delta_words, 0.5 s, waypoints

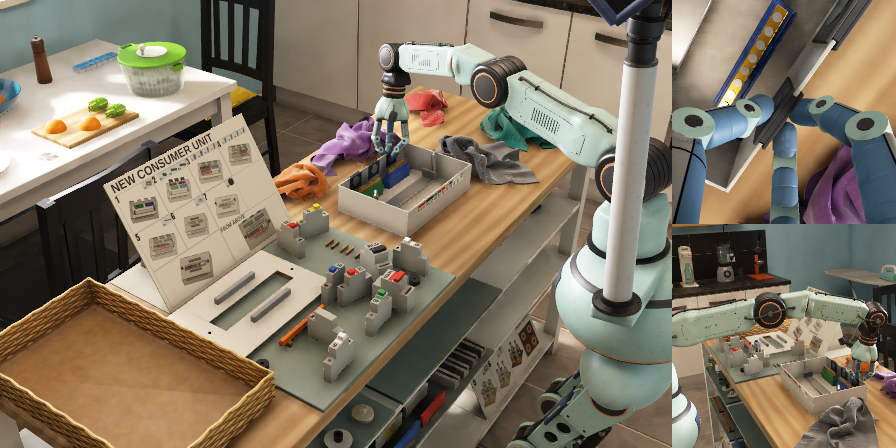R 139 999 1909, -7 97 -23, -84 7 54, 10, tips 0 -16 147, 10 7 146, -10 6 146. Base. Camera 1074, 0 54 84, 100 0 0

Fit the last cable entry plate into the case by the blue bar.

R left 1 away 1 open 22t500490499i512506501m489506501 B500500500
